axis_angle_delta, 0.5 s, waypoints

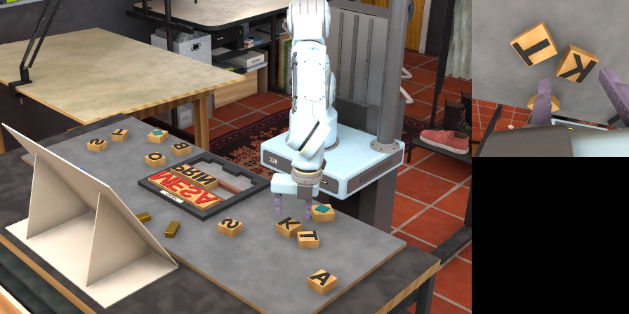R 509 342 73, 0 0 -100, 54 -84 0, 55. Base. Camera 1501 1130 855, -62 -64 -45, -71 70 -1

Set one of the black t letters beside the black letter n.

position: -0.4 3.9 -0.6; rotation: 0.02 -0.01 1.00 14.7
base: 0.0 0.0 0.0
